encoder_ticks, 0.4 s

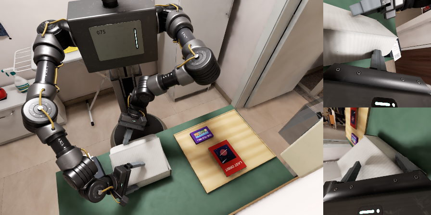R joints 82 11 -118 48 -29 55 -71, 623 -43 957, -23 73 -64, 59 -42 -69, 100. L joints 95 3 -121 119 -34 -53 2, 478 -67 1011, 55 -50 -67, -22 -86 46, 0. Torso joints 837. Base. Camera 896 -3 1755, -59 15 -79, 26 96 -2
2977,2178,708,2593,1722,2677,1240,100,3125,2087,672,3396,1659,1446,2073,0,837,0,0,2048

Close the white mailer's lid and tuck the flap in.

2997,2194,699,2660,1724,2606,1214,100,3077,2097,632,3348,1763,1444,1963,0,836,0,0,2048
